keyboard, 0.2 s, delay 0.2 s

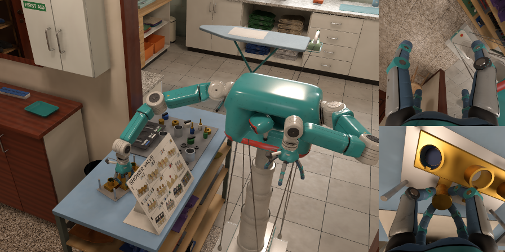R -302 1289 1423, 0 100 -1, 87 1 49, 35, tips 0 -24 123, 24 0 123, 0 24 123, -24 0 123. L 400 957 1126, 0 100 0, -92 0 40, 126, tips 0 73 123, 73 0 123, 0 -73 123, -73 0 123. Base. Camera 1348, 1 55 83, 100 -2 0

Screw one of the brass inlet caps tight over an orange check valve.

R> e5 x18 thumb 0 11 -5 index -12 0 -6 middle 0 -12 -6 ring 12 0 -7
